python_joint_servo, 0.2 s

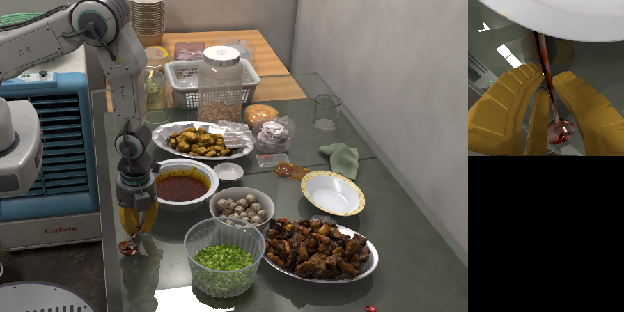R joints 23 56 121 3 88, 380 -135 12, 0 0 -100, 93 -36 0, 12. Torso joints 510. Camera 318 -1174 897, 22 81 -55, 97 -23 5
arm.servo_j([0.400, 0.974, 2.114, 0.055, 1.537])
arm.gripper.move(0.012)
torso.move(0.510)

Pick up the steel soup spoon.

arm.servo_j([0.401, 0.991, 2.110, 0.039, 1.537])
arm.gripper.move(0.009)
